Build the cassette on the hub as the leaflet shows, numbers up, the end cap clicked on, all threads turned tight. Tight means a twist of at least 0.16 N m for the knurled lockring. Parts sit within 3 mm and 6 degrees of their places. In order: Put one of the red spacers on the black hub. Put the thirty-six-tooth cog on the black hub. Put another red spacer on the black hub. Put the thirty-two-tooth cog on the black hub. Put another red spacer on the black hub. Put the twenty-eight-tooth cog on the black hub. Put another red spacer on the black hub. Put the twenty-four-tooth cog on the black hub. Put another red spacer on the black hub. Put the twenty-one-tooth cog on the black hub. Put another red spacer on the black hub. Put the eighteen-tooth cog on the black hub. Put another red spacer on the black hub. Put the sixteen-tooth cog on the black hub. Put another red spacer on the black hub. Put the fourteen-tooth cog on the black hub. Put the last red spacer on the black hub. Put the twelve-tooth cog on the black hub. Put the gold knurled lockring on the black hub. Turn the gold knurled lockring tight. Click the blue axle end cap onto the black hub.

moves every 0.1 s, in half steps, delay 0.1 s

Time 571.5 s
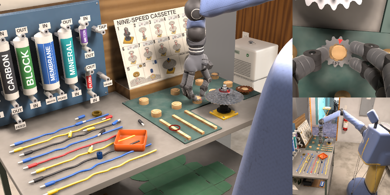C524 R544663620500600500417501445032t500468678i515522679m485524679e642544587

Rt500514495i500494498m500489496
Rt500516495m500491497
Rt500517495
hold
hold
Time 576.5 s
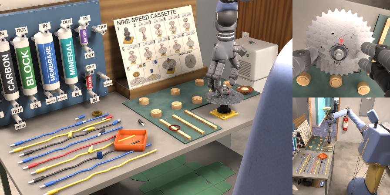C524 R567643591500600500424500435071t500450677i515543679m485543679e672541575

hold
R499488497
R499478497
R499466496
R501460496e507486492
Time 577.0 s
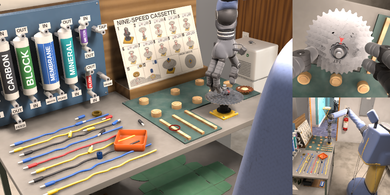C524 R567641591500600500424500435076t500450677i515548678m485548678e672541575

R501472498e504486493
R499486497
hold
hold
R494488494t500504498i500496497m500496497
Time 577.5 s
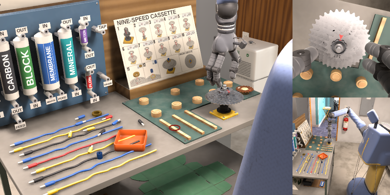C524 R567635591500600500424500435076t500450677i515548678m485549678e672538574

R484478486t500510490i500488485m500488485
R464482475t500512485i500487483m500487483
R446496465t500512484i500489486m500489486e454472510
R430510456t500509493i500501501m500501501e436468515
R421516451t500505502i500498502m500498502e425472517
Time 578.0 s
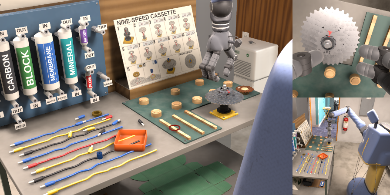C524 R560633587500600500424500435050t500462663i515534662m485534662e665532575

R418520448t500496504i500497498m500497498e422478519
R418524448t500497497i500497495m500497495e420484518
R418528448499502502500t500500495i500499496m500499496e417486517
R418534448t500503496i500499499m500499499e412494517
R420540450t500500501e412502517
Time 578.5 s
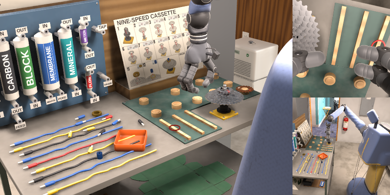C524 R538640575501600500424501435045t500464660i515532660m485532660e641524579

R423546452t500505500i500493498m500493498e412510517
R434550457t500501499i500499500m500499500e423518517
R446552465t500504497i500497499m500497499e440540522
R462552475501502504500t500499499i500503501m500503501e462556525
R478546484e478554522
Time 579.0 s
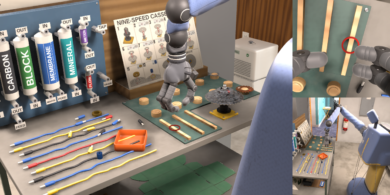C524 R520652564501600500424501436038t500468658i515529659m485529659e617526583

R490534491t500499501
R496522494
R499510496
hold
R501498498500500500500
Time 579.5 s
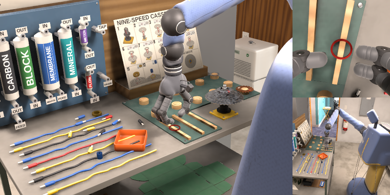C524 R516661562500600500423500436041t500468659i515531660m485531660e613534586

hold
hold
hold
R501508498
R501520496
R501530496
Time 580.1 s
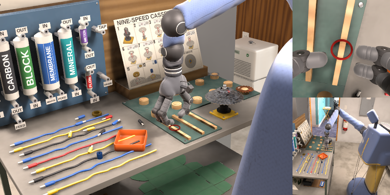C524 R517663562500600500423500436041t500468659i515531660m485531660e613534587

R499534496
R499528497
R499518496e497510503
hold
R501498498
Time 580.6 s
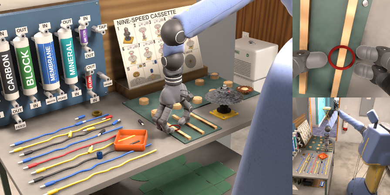C524 R517670561500600500423500436041t500468659i515531660m485531660e610538588

hold
R501498498
hold
hold
Rt500506500i500492500m500492500
Ri500489500m500489500
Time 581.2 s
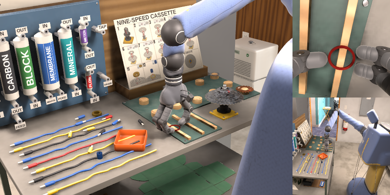C524 R517670562500600500423500436040t500468659i515531660m485531660e610538588

hold
Rt500499500i500499500m500501500
Rt500501499i500501499m500500499
Rt500503498i500500499m500500499
Rm500498499
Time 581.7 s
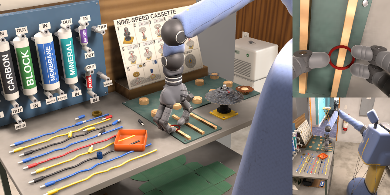C524 R517670562500600500423500436031t500471659i515524660m485525660e611538588

Rt500503499i500498499m500497499
Rt500503499m500496499
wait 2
R501488498
R501476498
R506460500
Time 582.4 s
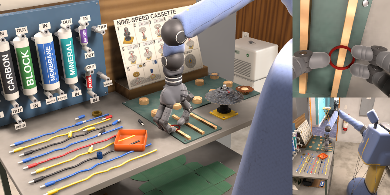C524 R517670562500600500423500436030t500472658i515524660m485524660e611538588

R513448504
R527436515e549476491
R542432525e567476488
R556432533e584484488
R569436540e593496486
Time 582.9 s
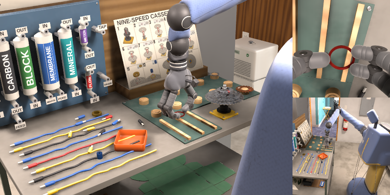C524 R522656565499600500423500436030t500472658i515524660m485524660e622532586

R576440544e598500484
R580448545e596506483
R581454548e594514483
R583458548e592522482
R585466549e590528481
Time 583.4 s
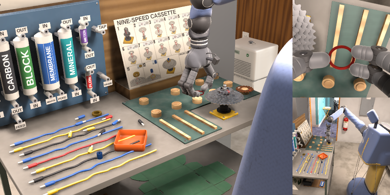C524 R542642577499600500423499436030t500472658i515524660m485524660e648532581

R587474550e584534481
R583488548e575538483
R574504543e563526481
R549524529e542520488
R527536515e520522498
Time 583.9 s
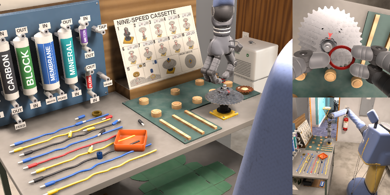C524 R564638590499600499423499436030t500472658i515524660m485524660e670541576

R511536504e505520504
R503526499e503510503
Re501508503
R501502496
hold
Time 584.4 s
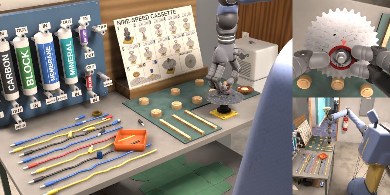C524 R568646592500600500423500436030t500472658i515524660m485524660e672543576

R501496498
hold
hold
R499498497
hold
R499496497
R499496497
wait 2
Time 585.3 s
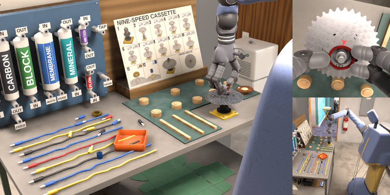C524 R567646592500600500423500436030t500472658i515524660m485524660e672544576

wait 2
R499500496
R499502496
R501504496
R501504498
R501504498
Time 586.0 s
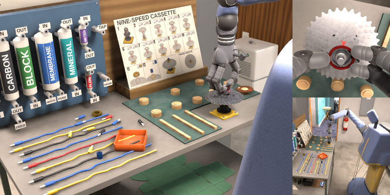C524 R568647592500600500423500436030t500472658i515524660m485524660e672544576

hold
hold
hold
Rt500502500i500499500m500499500
Rt500500499i500499500m500499500
Rt500498500i500502500m500502500
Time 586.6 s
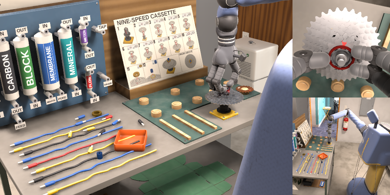C524 R568647592500600500423500436030t500472659i515524660m485524660e672545576

Rt500497500i500503500m500503500
Rt500495500i500505500m500505500
Rt500495500i500506500m500507500
Ri500505500m500507500
Rt500499500m500506500
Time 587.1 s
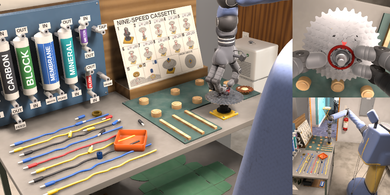C524 R568647592500600500423500436040t500467658i515529660m485529660e672545576

Rt500498502m500503500
Rt500500502i500499500m500498500
Rt500502500i500498499m500495499
Rt500503499i500497499
Rt500504498m500496499
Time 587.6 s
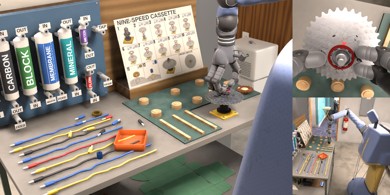C524 R568647592500600500423500436041t500466659i515529659m485530659e672544576

Rt500500499i500503501m500502501
R499494497t500496501i500506502m500506502
R501480498t500495501
R501462504i500504501
R501452521i500502500m500502500e502486494
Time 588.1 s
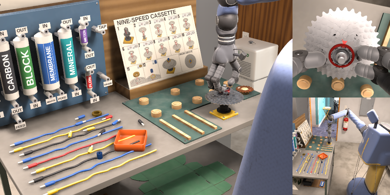C524 R568645592500600500423500436046t500465659i515533661m485533660e672544576

R503452543e498476493
R505460569e491476497
R505470588e485480501
R507484599e479488506
R509492602e474490508
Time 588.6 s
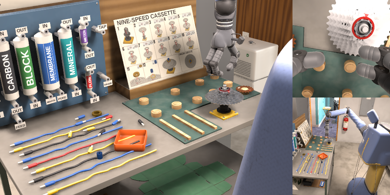C524 R569636609500600499423499436048t500464659i515535661m485534660e671538575

R507500599e468496513
R507504601e466496514
R507510601e459498516
R507512601e455498517
R509516602e449502519
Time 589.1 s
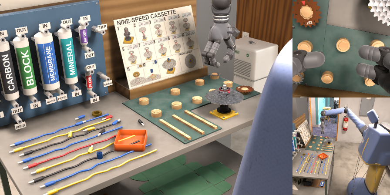C524 R571637637500600499423499436048t500464659i515535661m485534660e662536578

R509520600e445502520
R508526597
R506528597
R506532597
R507536595
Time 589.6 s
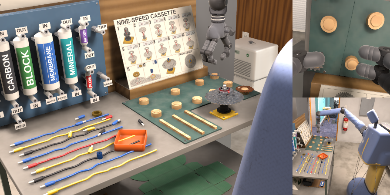C524 R573644664500600498423499436048t500464659i515535661m485534660e646536583

R507540587e429548529
R505542573e436556527
R505542556e450560524
R502540539e462556519
R503532518
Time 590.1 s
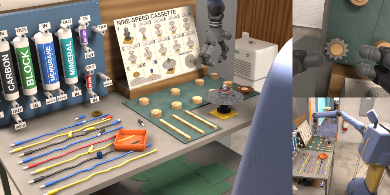C524 R575655684500600499423499436048t500464659i515535661m485534660e629546589

R501522504
R498510499
R499502497
hold
R501496496
hold
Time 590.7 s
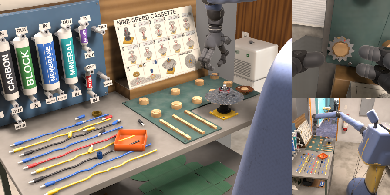C524 R575660686500600500423500436048t500464659i515535661m485534660e627551591

hold
hold
R502496494
hold
hold
hold
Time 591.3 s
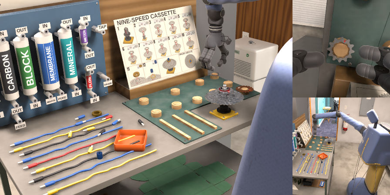C524 R575660686500600500423500436048t500464659i515535661m485534660e628551591

R501508498
R503518499
R503530499
R503532499
R501526496
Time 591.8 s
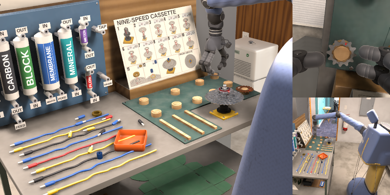C524 R575665686500600500423500436048t500464659i515535661m485534660e628553591

R501516496
hold
R501498496
hold
hold
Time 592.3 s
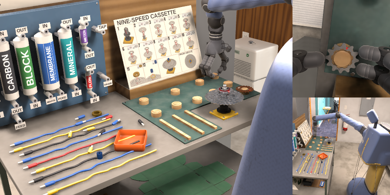C524 R575669686500600500423500436048t500464659i515535661m485534660e628555592

R499496497t500504500i500496500m500496500
Rt500505500i500495500m500495500
hold
Rt500502500i500494500m500499500
Rt500503499i500499499m500498499
R501498496t500505498i500498498m500497498
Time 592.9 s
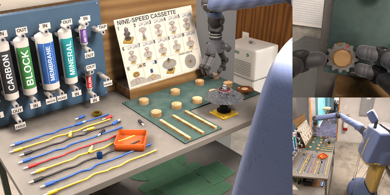C524 R575668686500600500423500436042t500467659i515531661m485532661e628555592

hold
Ri500498499m500497499
hold
hold
R499488496
R500474494
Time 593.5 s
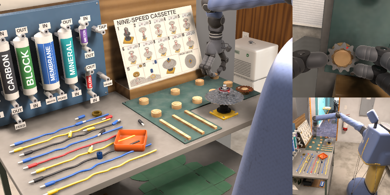C524 R575668686500600500423500436039t500469658i515530659m485530659e628555592

R499458485
R497446470500498500500
R497440446500496500500
R495438425500496500500
R494444410499496502500
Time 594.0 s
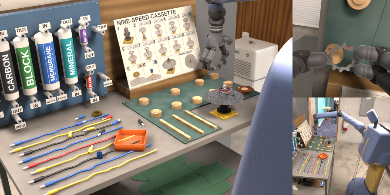C524 R575657678500600501424501435039t500469658i515530660m485531660e635550590

R493450399497494501500
R493454393496494499500
R491458392496494499500
R490462391498492499500e550498483
R492468390498492499500e542486480
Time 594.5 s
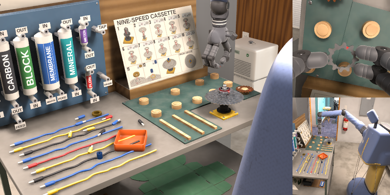C524 R573645652500600501427501431039t500469658i515530660m485531660e655546584

R495470389496494499500e536480480
R493472388496494501500e532476479
R491476387496492501500e530478480
R491480386496492499500e527480482
R493484386496494499500e521488486
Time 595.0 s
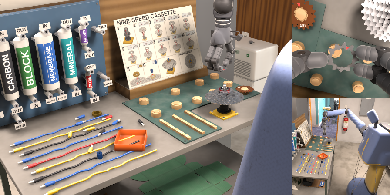C524 R570638624499600502432501426039t500469658i515530660m485531660e667541577

R493488386496494499500e521494488
R491496392496494499500e517502493
R491506400e516508497
R494522422496496501500e508514501
R499534447
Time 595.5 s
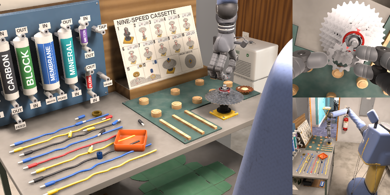C524 R568638597500600502436501423039t500469658i515530660m485531660e672539574

R499536472
R499526491
R499516497
R501506496500500500500
R501500496
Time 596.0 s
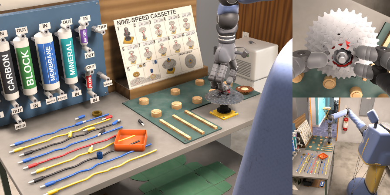C524 R568646592500600500437500423039t500469658i515530660m485531660e673542575

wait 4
R499498497
hold
hold
R499496497
hold
hold
R501498498
R501498498500498500500
